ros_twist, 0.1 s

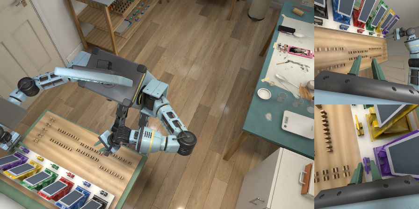R 620 -379 59, -1 42 -91, 100 0 -1, 22. L 442 110 247, 33 -64 -69, -29 -77 57, 30. Base. Camera 689 594 1417, -46 -24 -86, -44 90 -1

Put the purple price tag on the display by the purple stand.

right_twist: {linear: {x: -0.008, y: -0.004, z: 0.110}, angular: {x: 0.00, y: 0.00, z: 0.00}}
right_gripper: {position: 0.022}
left_twist: {linear: {x: 0.000, y: 0.000, z: 0.000}, angular: {x: 0.00, y: 0.00, z: 0.00}}
left_gripper: {position: 0.030}
cmd_vel: {linear: {x: 0.000, y: 0.000}, angular: {z: 0.00}}
